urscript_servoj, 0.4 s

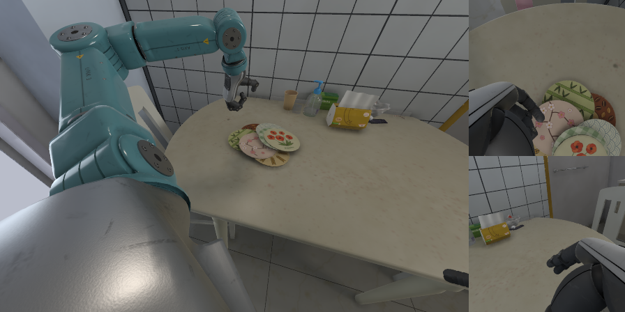R joints 69 37 -46 135 -136 80 -81, 500 -34 971, 8 73 -68, 99 -11 0, 96, tips 15 -12 123, 21 106 124, 4 106 125. L joints 41 105 -16 113 -88 82 17, 469 522 986, 80 10 -59, 60 -15 79, 35, tips 16 -13 112, 15 -81 112, 6 -44 74. Torso joints 176. Camera 167 72 1232, 35 63 -69, 88 -48 0
servoj([1.2064, 0.6421, -0.7985, 2.3495, -2.3707, 1.3881, -1.4142]) # right
rq_move(0) # right
set_thumb([0.015, -0.012, 0.123]) # right
set_index([0.021, 0.106, 0.124]) # right
set_middle([0.004, 0.106, 0.125]) # right
servoj([0.7184, 1.8336, -0.2763, 1.9760, -1.5300, 1.4389, 0.2946]) # left
rq_move(163) # left
set_thumb([0.016, -0.013, 0.112]) # left
set_index([0.015, -0.081, 0.112]) # left
set_middle([0.006, -0.044, 0.074]) # left
set_torso([0.176])

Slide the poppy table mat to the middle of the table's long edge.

servoj([0.8010, 1.7058, -0.5262, 1.6806, -1.2616, 1.0810, 0.3446]) # left
rq_move(166) # left
set_thumb([0.016, -0.014, 0.109]) # left
set_index([0.016, -0.080, 0.110]) # left
